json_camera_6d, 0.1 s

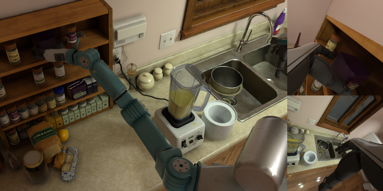R 427 -107 985, -7 67 74, 22 -71 67, 96, tips 15 -12 123, 21 106 124, 4 106 125. L -403 -203 1281, -52 -43 74, 85 -35 39, 96, tips 15 12 123, 21 -102 125, 4 -106 125. Camera 1391, 7 -67 -74
{"right": {"position": [0.427, -0.107, 0.985], "rotation": [-0.973, -0.211, 0.097, 0.220, -0.708, 0.671], "gripper": 0.096, "thumb": [0.015, -0.012, 0.123], "index": [0.021, 0.106, 0.124], "middle": [0.004, 0.106, 0.125]}, "left": {"position": [-0.403, -0.203, 1.281], "rotation": [-0.090, -0.835, -0.543, 0.850, -0.348, 0.394], "gripper": 0.096, "thumb": [0.015, 0.012, 0.123], "index": [0.021, -0.102, 0.125], "middle": [0.004, -0.106, 0.125]}}

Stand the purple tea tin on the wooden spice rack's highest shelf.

{"right": {"position": [0.427, -0.107, 0.985], "rotation": [-0.973, -0.211, 0.097, 0.220, -0.708, 0.671], "gripper": 0.096, "thumb": [0.015, -0.012, 0.123], "index": [0.021, 0.106, 0.124], "middle": [0.004, 0.106, 0.125]}, "left": {"position": [-0.384, -0.182, 1.262], "rotation": [-0.093, -0.835, -0.542, 0.850, -0.350, 0.393], "gripper": 0.096, "thumb": [0.015, 0.013, 0.123], "index": [0.021, -0.106, 0.124], "middle": [0.004, -0.106, 0.125]}}
